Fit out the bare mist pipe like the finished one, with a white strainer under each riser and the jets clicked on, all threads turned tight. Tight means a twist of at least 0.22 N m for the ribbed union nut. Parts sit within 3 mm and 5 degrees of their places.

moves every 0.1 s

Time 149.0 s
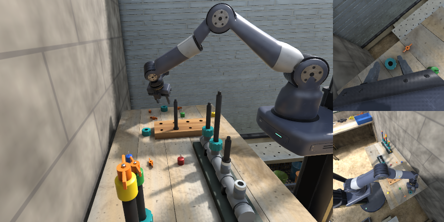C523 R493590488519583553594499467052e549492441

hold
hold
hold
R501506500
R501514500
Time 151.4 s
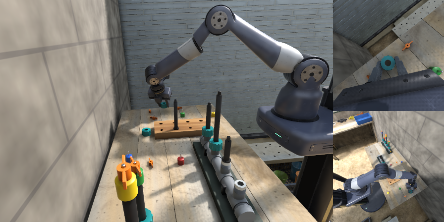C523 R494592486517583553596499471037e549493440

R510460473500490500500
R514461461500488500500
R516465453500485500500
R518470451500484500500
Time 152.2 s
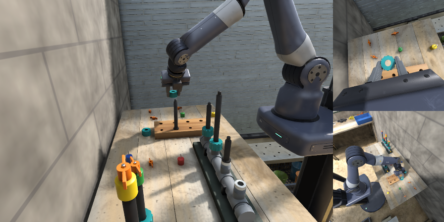C523 R505565446490583555598499519037e574463419

R517475449499479500500
R517475449500479500500
R516476450500479500500
R516476450499479500500
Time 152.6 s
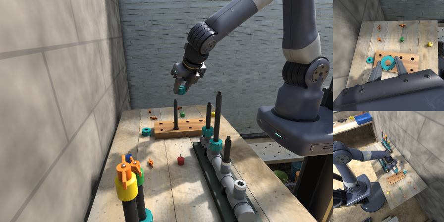C523 R512554423473583549587499549037e591454413

R517475450499479500500
R517474448500478500500
R517475447500477499500
R517475446500477499500
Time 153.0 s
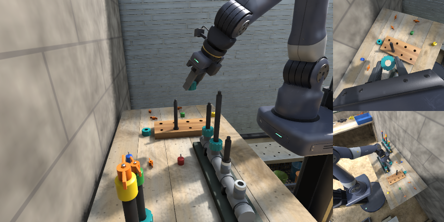C523 R518543400459583538566499575037e605450412

R518474446499478500500
R518474446499479500500
R518474446499479499500
R518475445500479499500
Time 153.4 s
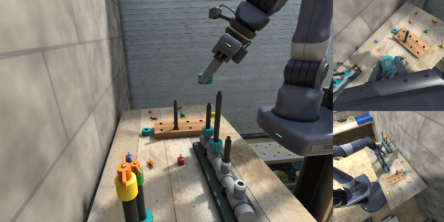C523 R525532376450583523539499592037e614448413

R519479444500480500500
R519486444499481500500
R516504451499483500500
R513523460499485500500
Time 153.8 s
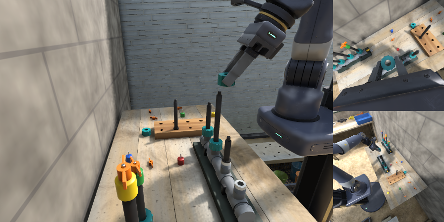C523 R532530353445583508513499599037e615449410

R508541474499486500500
R504551486500487499500
R502549495500489500500
R501540499499492500500
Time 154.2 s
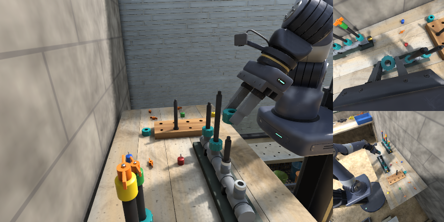C523 R534551347445583498495499600037e610451402

R501527501499495500500
R500516501
R500507502500499500500
hold
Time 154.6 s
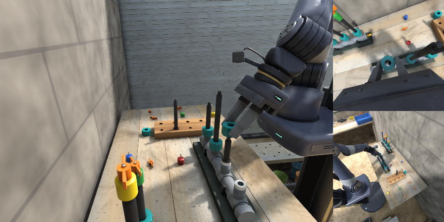C523 R534557347445583496491499600037e607452399

hold
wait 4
R499499501
hold
hold
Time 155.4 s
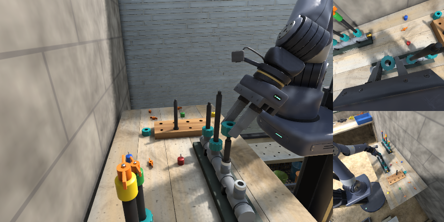C523 R533557347445583496491499600037e607452400

hold
R501505502
R501511502
R500516501
R500518501
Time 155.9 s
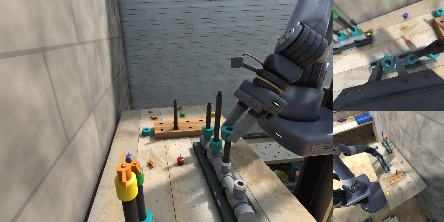C523 R534561347445583496492499600037e605453397

R500516501
R501513502
R501508501
R500505501
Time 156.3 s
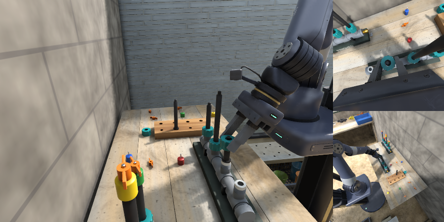C523 R534567347445583496492499600037e603455394

hold
hold
hold
R501506501
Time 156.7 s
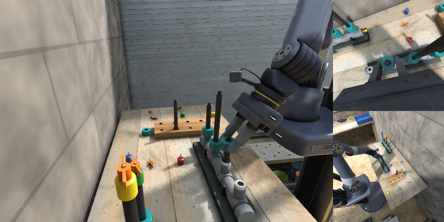C523 R534568347445583496492499600037e602455394

R501513501
R500518501
R500520502
R501518502
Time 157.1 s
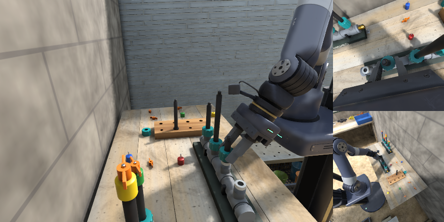C523 R534576348445583496492499600037e599458390

R501513501
R501509501
R500505501
hold
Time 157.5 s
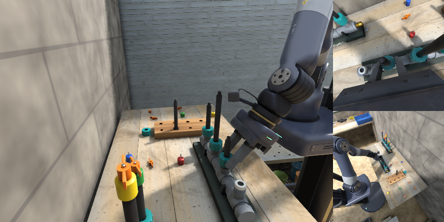C523 R534579348445583496491499600037e597459387

R500500501
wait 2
R500500501500505500500
R500499502500511500500
R500499502500519500500
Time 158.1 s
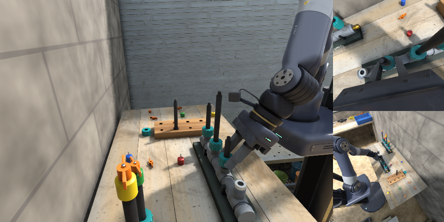C523 R534579348445583502502499600037e597460386

R500499502500528500500
R500499503499535500500
R500499503499539500500
R500499503500541500500
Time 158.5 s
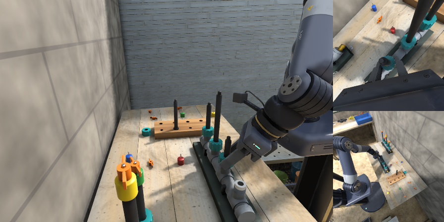C523 R534579348454583530553499585037e595465378

R500499503500541500500
R501499503500541500500
R501499502500541500500
R501499502500541500500
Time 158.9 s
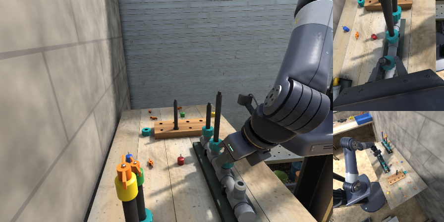C523 R535579349479583552592499539037e587474371

R501499502500541500500
R501499502500542501500
R501499502500541500500
R501499501500541500500
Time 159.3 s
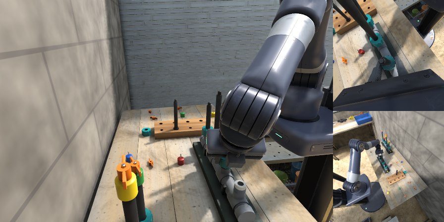C523 R535580349513583555598499478037e578483369

R501499501500541500500
R501499501500541500500
R501499501500541501500
R501499501500541500500
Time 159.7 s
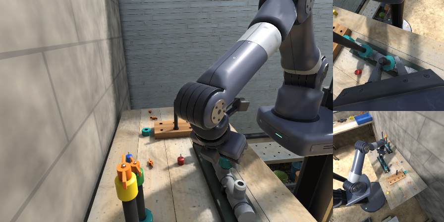C523 R536580348542583537567500425037e569487373

R501499500500541500500
R501499500500541500500
R501499500500540500500
R500499500500537500500
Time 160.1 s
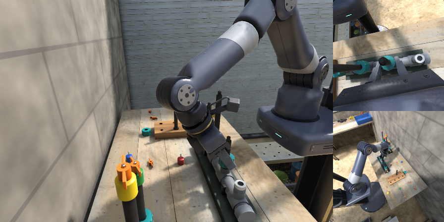C523 R536580348556583507513500401037e564485381

R500499500500532500500
R500499500500524500500
R500499501500514500512
R500499501500502500500
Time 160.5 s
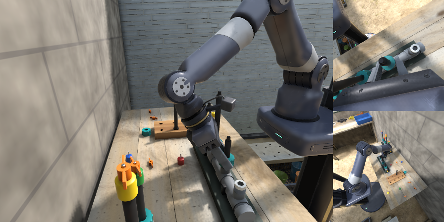C523 R536580348556583491483500401043e564481387

R500499502500492500500
R501500502500481500500
R501500502500472500500
R501499502500462500500
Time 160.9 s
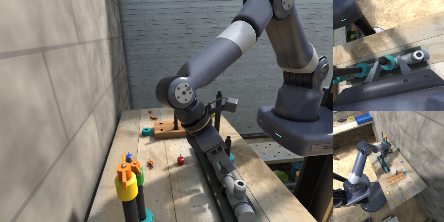C523 R536580348556583509516500401049e564484383

R500499503500455501500
R500499503500451501500
R500499502500450500500
R499499502500450500500
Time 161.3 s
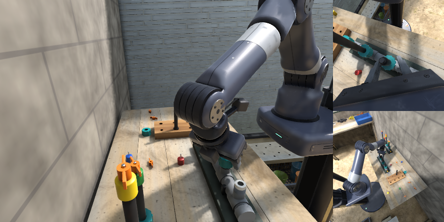C523 R535580349535583543578499438049e568487373

R499499502500449500500
R499499502500450500500
R499499501500450500500
R499499501500450500500
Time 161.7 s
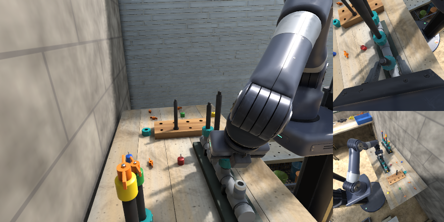C523 R535580349496583556600499509049e579481369

R499499501500450501500
R499499500500451501500
R499499500500450500500
R499499499500450500500
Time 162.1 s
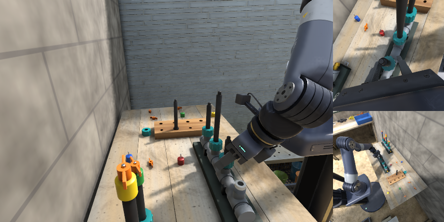C523 R534580349459583538567499574049e591470373

R499499499500452500500
R500499499499459500500
R501499500499467499500
R501499500500477500500
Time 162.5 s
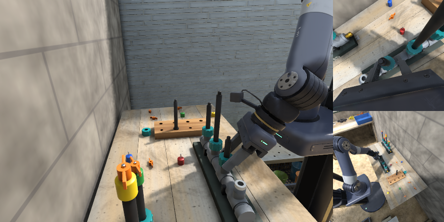C523 R534579348446583510516499599049e596462382

R500500500500487500479
R500500500500498500500
R500500501499508500500
R500500501499518500500
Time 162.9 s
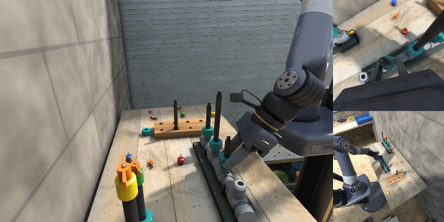C523 R534580348446583510517499599037e596461383

R500500502500526500500
R500500503500533500500
R500500503499538500500
R500500503499540500500
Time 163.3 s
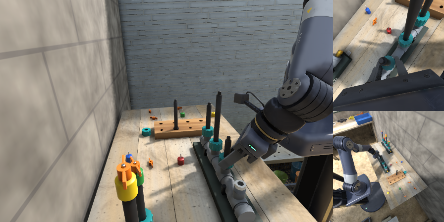C523 R534580348457583535562499578037e593467376

R501500503500540500500
R501500502500541500500
R501500502500540500500
R501500502500539500500
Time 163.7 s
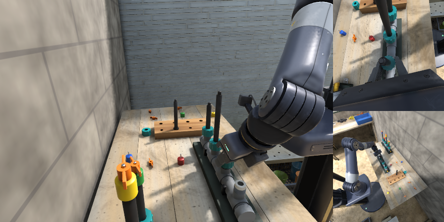C523 R535580349484583554595499531037e586475370

R501500502500540501500
R501500502500541501500
R501500502500541500500
R501500501500540500500
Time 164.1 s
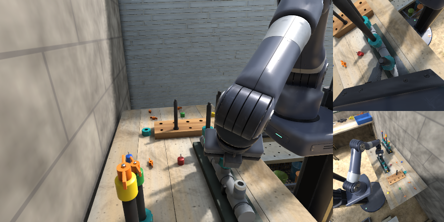C523 R535580349517583554596499471037e576484369

R501500501500540501500
R501500501500540501500
R501500501500540500500
R501500500500540500500
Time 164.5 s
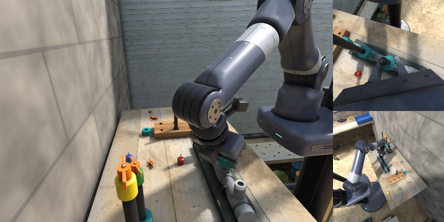C523 R536580348544583535564499423037e568488373

R501500500500540500500
R501500500500540500500
R501500500500539500500
R500500500500535500500
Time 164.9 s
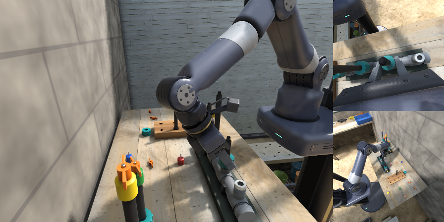C523 R536580348556583506511500401037e564485382

R500500500500530500500
R500500501500522500500
R500500501501514500500
R500500501500507500500
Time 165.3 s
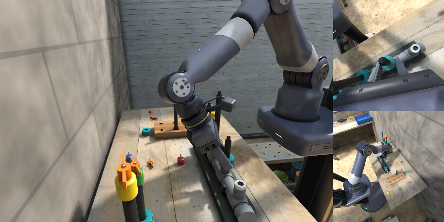C523 R536580348555583491483500401037e564481387

hold
hold
R501499501
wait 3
R500499501500496500512
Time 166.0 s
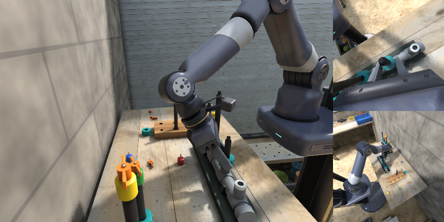C523 R536580347555583490482500402037e564481387

R500499502500490500500
R501500502500481500500
R501500502500472500500
R501499502500462500500
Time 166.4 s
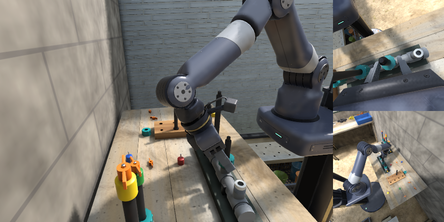C523 R536580348556583505509500400049e564484383

R500499503500454500500
R500499502500451500500
R500500502500451501500
R500499503500450501500
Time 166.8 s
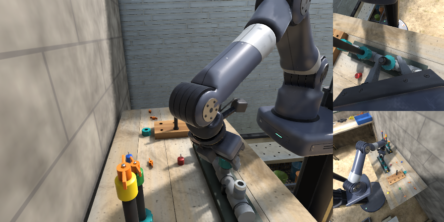C523 R536580349539583540572500431049e568487373

R499498503500450500500
R498499502500449500500
R499499501500450500500
R499499500500450500500
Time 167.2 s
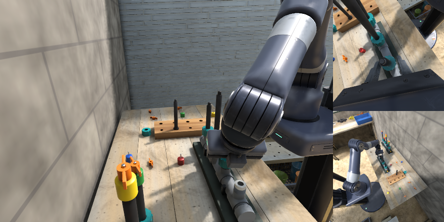C523 R535580349501583556600499499049e580481369

R499499500500450500500
R499499500500450500500
R499499500500450500500
R499499500500451500500
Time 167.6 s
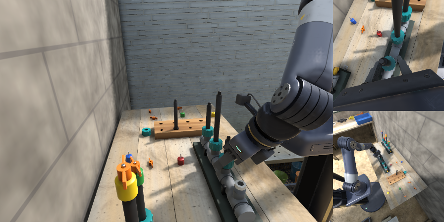C523 R534580349463583542573499568049e591470373

R500499499499453500500
R500499499499459500500
R500500499500467500500
R500500500500477500500
